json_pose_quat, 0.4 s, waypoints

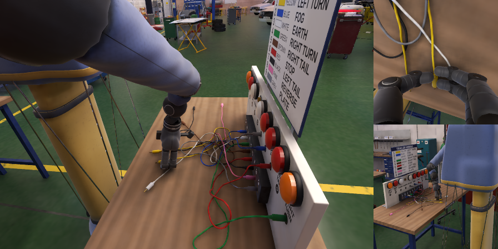R 421 -236 6, -23 6 -97, 28 -95 -12, 2, tips 0 -16 159, 15 6 159, -15 13 160. Base. Camera 624 -799 538, -16 83 -53, 99 16 -6
{"arm": {"position": [0.421, -0.236, 0.006], "rotation": [0.045, -0.982, -0.148, 0.112], "gripper": 0.002, "thumb": [0.000, -0.016, 0.159], "index": [0.015, 0.006, 0.159], "middle": [-0.015, 0.013, 0.160]}, "base": [0.000, 0.000, 0.000]}

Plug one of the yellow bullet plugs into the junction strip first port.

{"arm": {"position": [0.421, -0.236, 0.023], "rotation": [0.047, -0.981, -0.148, 0.114], "gripper": 0.000, "thumb": [0.000, -0.010, 0.156], "index": [0.015, 0.002, 0.158], "middle": [-0.015, 0.008, 0.158]}}
